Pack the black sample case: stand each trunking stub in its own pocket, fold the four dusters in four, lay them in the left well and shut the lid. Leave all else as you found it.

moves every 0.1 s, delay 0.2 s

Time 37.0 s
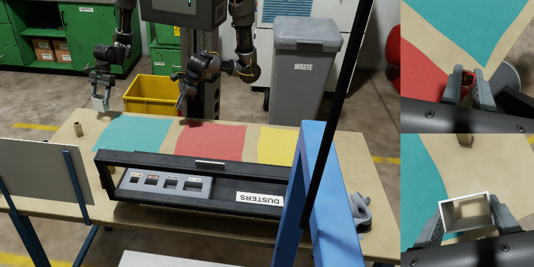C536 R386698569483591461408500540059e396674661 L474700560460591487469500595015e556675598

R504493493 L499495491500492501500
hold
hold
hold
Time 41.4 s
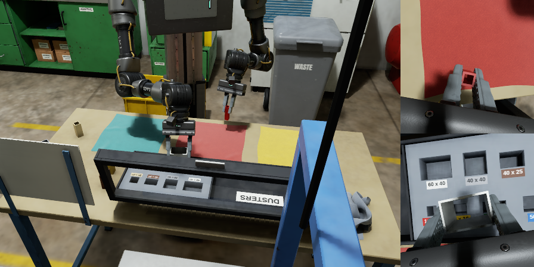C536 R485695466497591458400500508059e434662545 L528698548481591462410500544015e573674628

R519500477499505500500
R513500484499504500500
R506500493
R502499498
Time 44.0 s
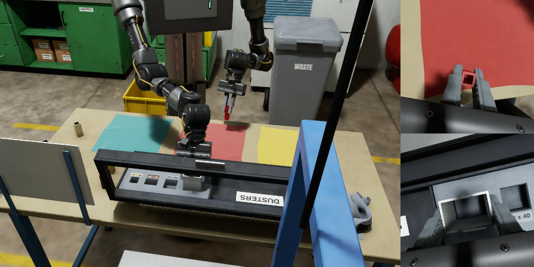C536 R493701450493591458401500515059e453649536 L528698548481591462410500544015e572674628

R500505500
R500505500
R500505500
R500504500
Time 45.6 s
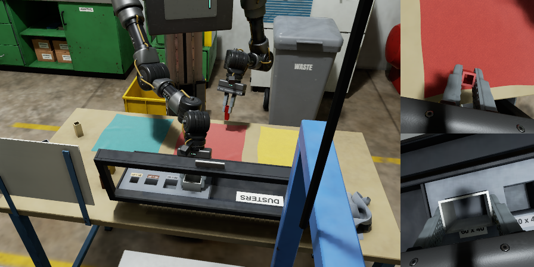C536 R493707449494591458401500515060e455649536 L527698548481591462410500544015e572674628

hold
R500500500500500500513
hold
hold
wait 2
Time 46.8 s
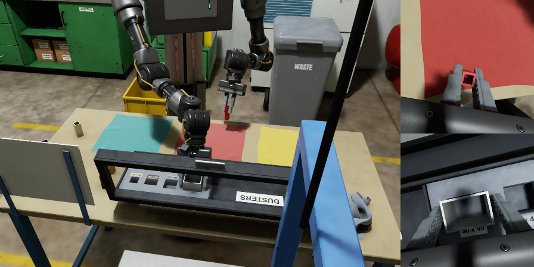C536 R493705449493591458401500515073e454649536 L528698548481591462410500544015e572674628

R494480502500499500500 L499499498
R485484506500497500500 L498499494500499500500
R474489510501496500500 L498498490500498500500
R464494513501495500500 L497497486500498500500
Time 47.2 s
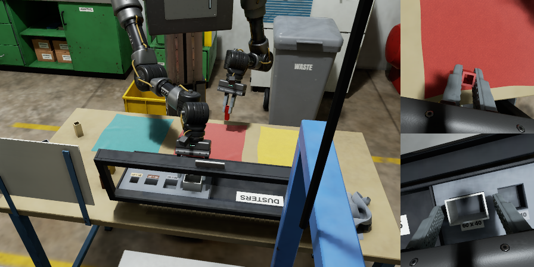C536 R491697450494591458401500514073e449651536 L527698548481591462410500544015e572674627

R458497515500494500500 L496497483500498500500
R455499517500493500500 L496497482500497500500
R455499518500493500500 L497497482500497500500
R456499518500493500500 L497497482500498500500
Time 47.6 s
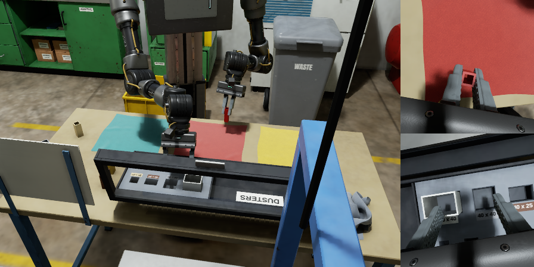C536 R476694456498591458400500506073e435660543 L526697542482591461409500541015e570675620

R456499518500493501497 L497497482500498500500
R456499517500493501500 L497497483500497500500
R456499517500493500500 L497497482500497500500
R457498517500494500500 L497497482500497500500
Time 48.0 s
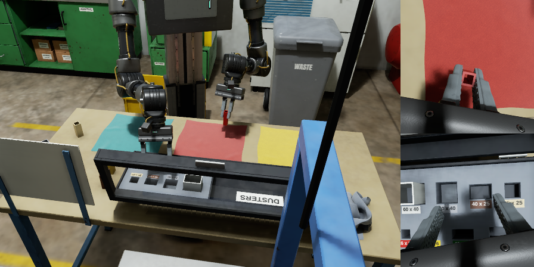C536 R456694464503591458400500494073e426668555 L525695533484591461407500537015e567675613

R456498517500494501500 L497497482
R457499517500493501500 L496498483500498500500
R457500517500493500500 L496498482500497500500
R457501516500493500500 L494498480499497500500
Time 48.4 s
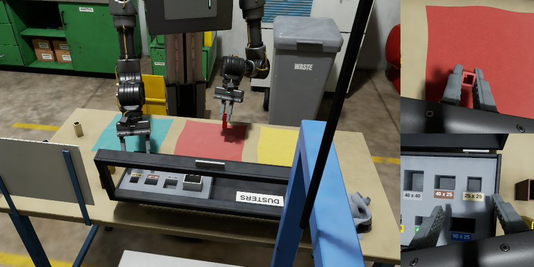C536 R437693471507591458401500484070e428672566 L523694526486591461406500534015e563675606

R456502516500493501500 L492499478499497500500
R456503516500493501500 L490500477500497500500
R457504516501493500500 L489500476500497500500
R457504515501493500500 L488501477500498500500
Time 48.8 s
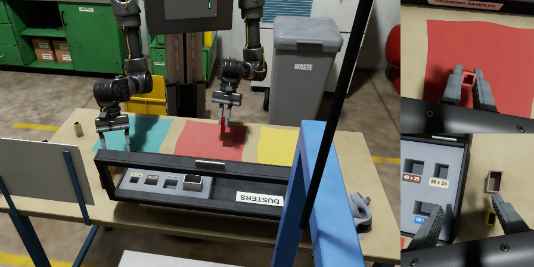C536 R421693477511590459403500475070e437672569 L521694518487591460405500530015e559674599

R457505516500493501500 L489501476500498500500
R457505516500493501500 L489500476500497500500
R457504515500493500500 L489500477499497500500
R456503515501492500500 L489500477499497500500
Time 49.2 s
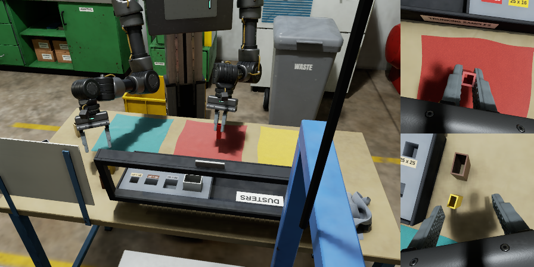C536 R403695484515590460406500465070e441669563 L516695508489591460404500527015e551672591

R459503514501493500500 L489500478
R474502509 L493500486500499500500
R491501503500499501500 L497500495e496500501
R500500501500499501500 Le501503507
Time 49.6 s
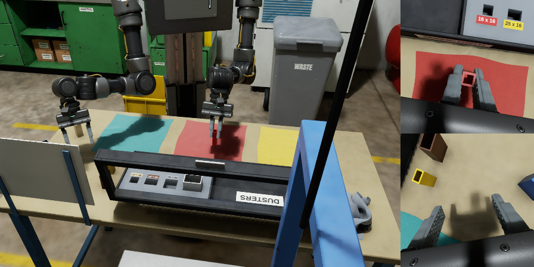C536 R385697490520590462410501455070e435667556 L511695498490591459403500524015e544669586

hold
hold
Le499502506
hold
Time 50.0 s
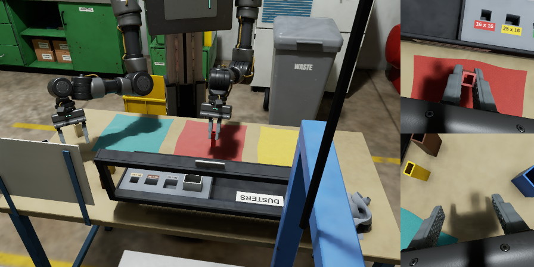C536 R385697491519591462411500455070e435667556 L512695498490591459403500523015e544670587

R497500501500500500497 L500500499
R483501507500497500500 L497500491500499501500
R467503513500494500500 L492500482500498500500
R456504516500493500500 L488501476500497500500
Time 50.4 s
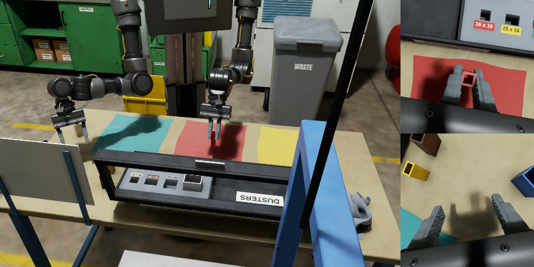C536 R384697491519591462411500454070e434667555 L511695498490591459403500523015e543670588

R458505515500493500500 L488501477500497500500e496491481
R473503510 L492500486
hold
R500498502 L502500500
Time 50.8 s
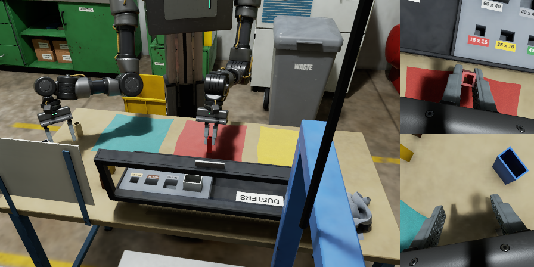C536 R366699497523590464416500446067e423665550 L506695488492591459402500519015e541666580

R488500506501497500500 L499500493499499500500
R469503512501494500500 L492500483500498500500e499491483
R457505514500493500500 L487500477500498500500e496487478
R457505514500493500500 L487501478500498500500e493487479
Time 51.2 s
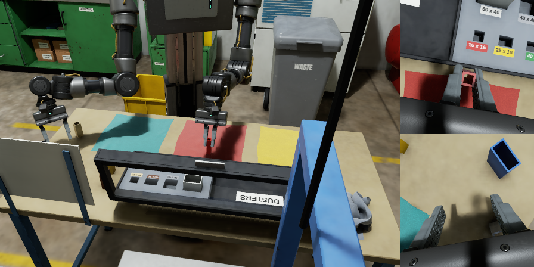C536 R364699499524591466418500443067e417664549 L507695486492590458402500519015e541665577

R468503512500495500500 L492500483500498500500
R480500510500497500500 L497499490
R491499506500498500500 L499499495
hold
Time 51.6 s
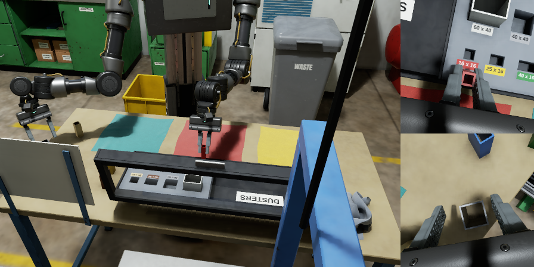C536 R348701504527591468423501436067e405662548 L502696478493591458401500516015e538660570

hold
hold
hold
R500503500500500501497 L500500497
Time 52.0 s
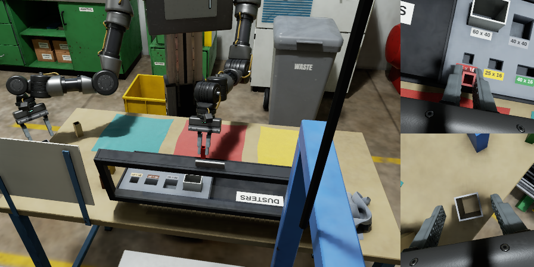C536 R346701505528591468424501435067e404661548 L502696477493591458401500516015e538660569

R501507500500499501496 L499501494
R501513500 L497502489
R501517499 L495504487e499491488
R501517499500499500500 L495504489e500492488
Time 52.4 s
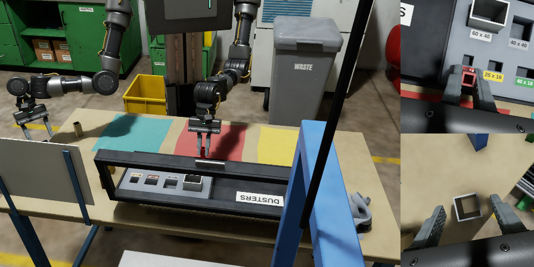C536 R346702505527591468424500435063e404662548 L501696475493591458401500516015e537658567

R501514500 L498503492e501494492
R501511501 L499503496e501496495
R501510501 L500502498
R500508500 L500503499
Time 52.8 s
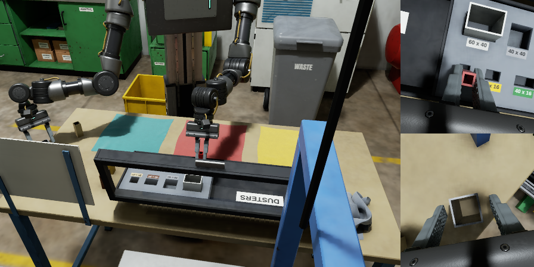C536 R346709505528591469425500434063e404663549 L500698471493591458401500516015e538655563

R500506500
R500503500 L500501500
R500501500
R500500500 L500500500500499500500
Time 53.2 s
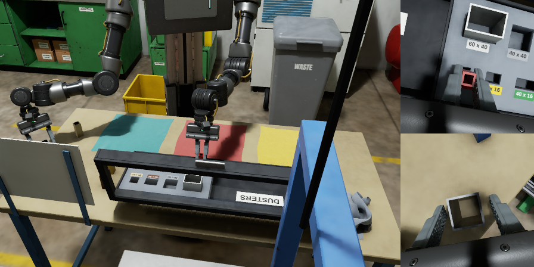C536 R346713505528591469425500434063e404663550 L500699470493591458401500516015e538655563

L500500500
hold
hold
L500502500
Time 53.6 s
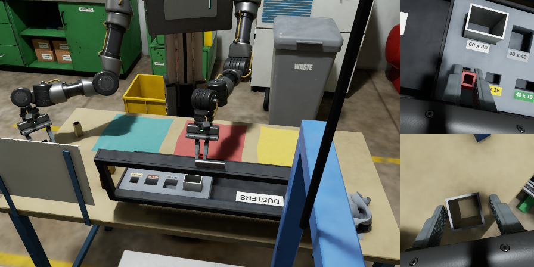C536 R346713505528591469425500434063e404663550 L500699470494591458401500515015e538655563

L500504500
L501506501
L501506501
L500506500
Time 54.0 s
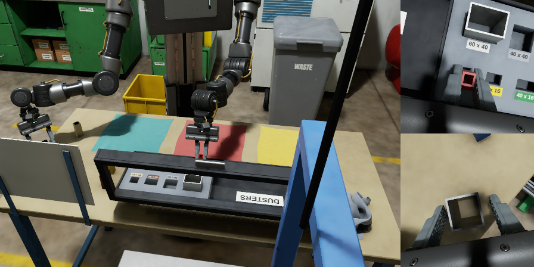C536 R346713505528591469425500434063e404663550 L500700470494591458401500515015e538655563

L500507501
L500497501
L500494501500500500500
hold
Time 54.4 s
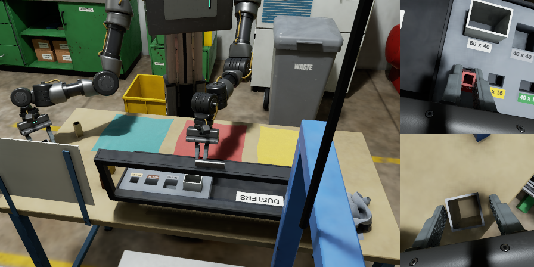C536 R346713504528591469425500434063e404663550 L500701470494590458401500515015e538655563

hold
hold
hold
L500500501501500500500
L500501500
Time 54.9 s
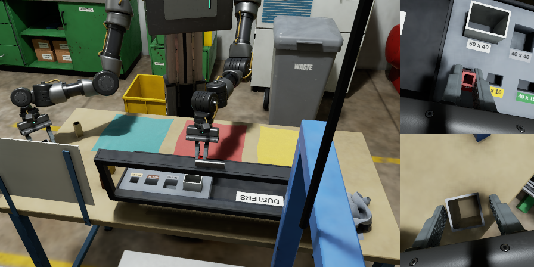C536 R346713505528591469425500434063e404663550 L500701470494590457401500515015e538655563

L501502500
L501503500501501500500
L500504500
L500506500
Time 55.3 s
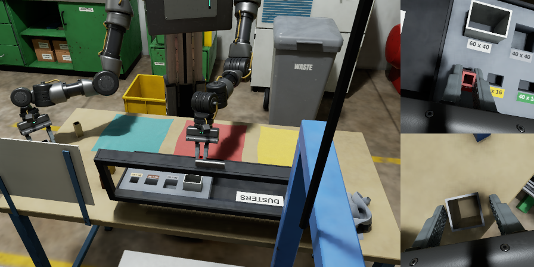C536 R346713505528591469425500434063e404663550 L500702470493591458401500515015e538655563

L500506500
L500505500
L500505500
L500506500
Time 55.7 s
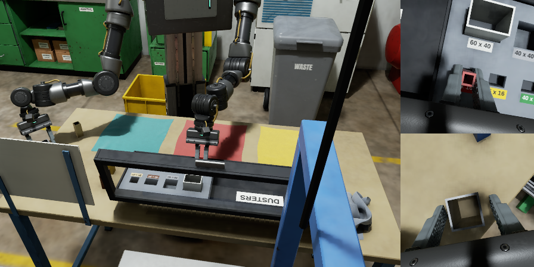C536 R346713505528591469425500434063e404663550 L500704470493591459401500516015e538655563

L500506500
L500505501
L501505501
L501505500
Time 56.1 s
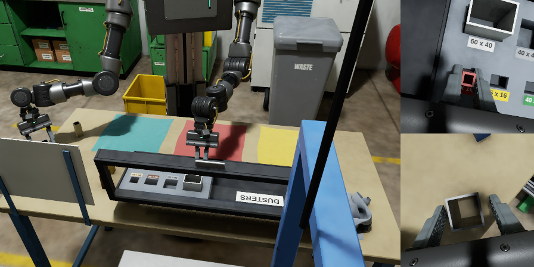C536 R346713505528591469425500434063e404663550 L500706470493591459401500516015e537655563

L500504500
hold
hold
L500500500
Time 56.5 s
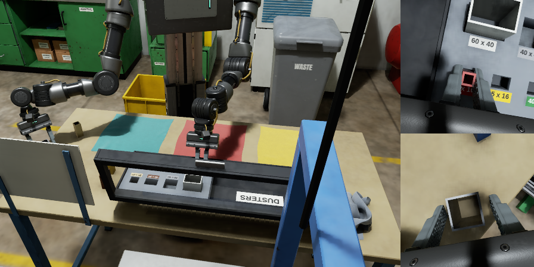C536 R346713505528591468425500434063e404663550 L500707470493591458401500516015e538655563

hold
hold
hold
hold
hold
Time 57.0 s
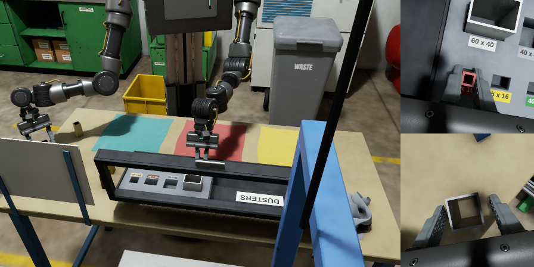C536 R346713505528591469425500434063e404663550 L500707470493591459401500516015e537655563

R500500500500500500496 L500500500500500500513
hold
hold
R500499500500500500496
hold
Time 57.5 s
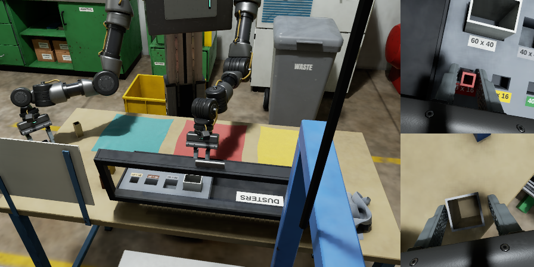C536 R346713505528591469425500434059e404663550 L500708470493591459401500516028e537655563

R500500500500500500496
hold
R500500500500500500496
hold
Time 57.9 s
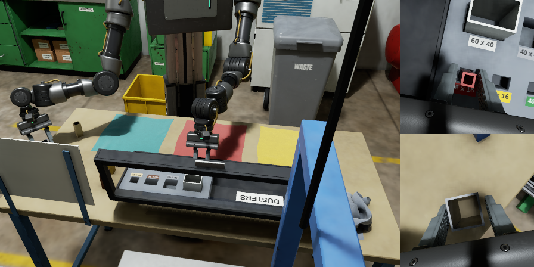C536 R346713505528591469425500434051e404663550 L500707470493591459401500516028e537655563

R501500500500500500496
hold
R500500501500500500496
R500499501
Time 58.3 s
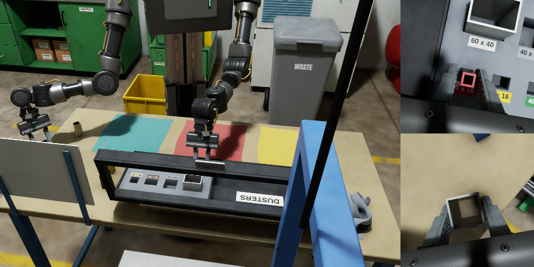C536 R346713505528591469425500434043e404663550 L500707470493591459401500516028e537655563

R500499500500500500496
hold
R500500500
hold
